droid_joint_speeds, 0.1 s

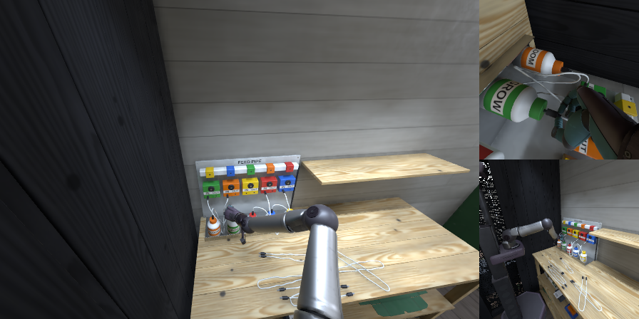R joints 29 77 48 87 -19 -25 -113, 750 88 178, 85 -24 -47, 27 96 0, 1, tips 17 35 106, 18 59 108, 6 43 74, -10 40 66, -22 39 59. Torso joints 835. Base. Camera 34 142 929, 87 -11 -47, -13 -99 0

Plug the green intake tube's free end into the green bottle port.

[0.00, 0.00, 0.00, 0.00, 0.00, 0.00, 0.00, 1.00, 0.000, -0.027, -0.008, -0.009, 0.023, -0.008, 0.000, 0.000, 0.000, 0.000, 0.000, 0.000, 0.000, 0.000, 0.000, 0.000, 0.000, 0.000, 0.00]
